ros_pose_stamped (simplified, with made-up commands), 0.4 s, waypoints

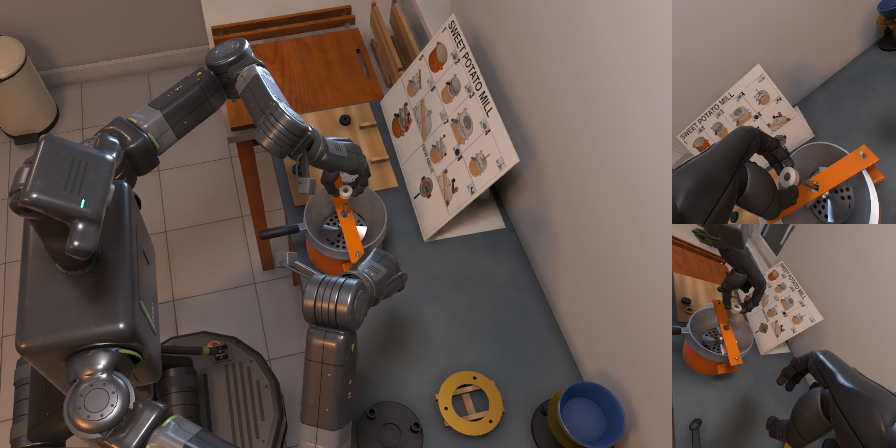R 455 -103 262, 7 5 -100, 73 68 8, 41, tips 15 19 124, 24 75 125, 7 75 125, -10 40 66, -22 39 59. L 465 130 215, 3 1 -100, -100 -5 -3, 19, tips 15 -28 124, 24 -63 125, 6 -61 125, -10 -42 56, -22 -42 51. Base. Camera 306 -509 1182, 11 50 -86, 98 -20 1
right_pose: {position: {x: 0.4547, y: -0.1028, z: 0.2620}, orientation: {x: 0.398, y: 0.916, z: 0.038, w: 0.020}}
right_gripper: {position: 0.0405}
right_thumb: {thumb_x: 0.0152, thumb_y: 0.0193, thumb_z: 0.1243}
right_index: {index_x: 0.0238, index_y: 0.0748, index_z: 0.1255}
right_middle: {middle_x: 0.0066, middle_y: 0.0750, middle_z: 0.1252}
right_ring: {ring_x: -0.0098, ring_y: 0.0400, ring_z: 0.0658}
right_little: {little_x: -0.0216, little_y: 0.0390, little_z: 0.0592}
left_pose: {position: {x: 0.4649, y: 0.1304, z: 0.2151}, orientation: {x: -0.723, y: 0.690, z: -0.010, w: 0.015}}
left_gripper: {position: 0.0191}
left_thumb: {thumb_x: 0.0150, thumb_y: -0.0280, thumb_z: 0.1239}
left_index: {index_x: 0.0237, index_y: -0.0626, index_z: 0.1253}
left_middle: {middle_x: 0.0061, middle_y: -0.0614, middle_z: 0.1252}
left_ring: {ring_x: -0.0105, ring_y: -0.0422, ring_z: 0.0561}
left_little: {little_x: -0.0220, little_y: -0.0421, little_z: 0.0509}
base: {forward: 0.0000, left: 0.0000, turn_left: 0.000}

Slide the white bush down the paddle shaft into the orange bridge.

right_pose: {position: {x: 0.4547, y: -0.1018, z: 0.2621}, orientation: {x: 0.398, y: 0.916, z: 0.037, w: 0.020}}
right_gripper: {position: 0.0403}
right_thumb: {thumb_x: 0.0153, thumb_y: 0.0194, thumb_z: 0.1243}
right_ring: {ring_x: -0.0100, ring_y: 0.0397, ring_z: 0.0653}
right_little: {little_x: -0.0211, little_y: 0.0390, little_z: 0.0590}
left_pose: {position: {x: 0.4632, y: 0.1240, z: 0.2031}, orientation: {x: -0.720, y: 0.693, z: -0.011, w: 0.011}}
left_gripper: {position: 0.0046}
left_thumb: {thumb_x: 0.0159, thumb_y: -0.0412, thumb_z: 0.1201}
left_index: {index_x: 0.0225, index_y: -0.0554, index_z: 0.1233}
left_middle: {middle_x: 0.0056, middle_y: -0.0553, middle_z: 0.1222}
left_ring: {ring_x: -0.0107, ring_y: -0.0424, ring_z: 0.0559}
left_little: {little_x: -0.0213, little_y: -0.0413, little_z: 0.0516}
base: {forward: 0.0000, left: 0.0002, turn_left: 0.000}
